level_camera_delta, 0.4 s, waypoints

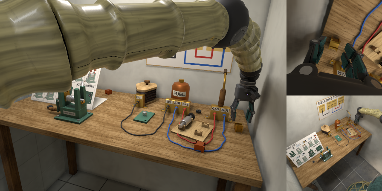R 461 398 865, 1 100 0, -98 1 21, 54. Base. Camera 474, 1 34 94, 100 -3 0

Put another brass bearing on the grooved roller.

R500536503 B500500500
